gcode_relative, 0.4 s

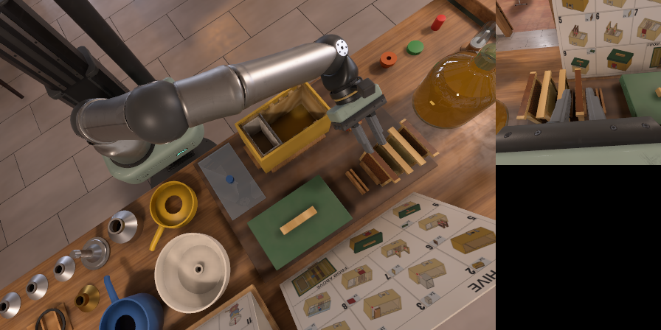R 482 530 141, 83 1 -55, 1 -100 0, 24. Base. Camera 568 255 768, -32 1 -95, 53 83 -16

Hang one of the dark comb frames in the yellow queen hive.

G91 G1 X26.5 Y0.6 Z-24.0 A0.0 B-0.4 C-0.5 S20.9
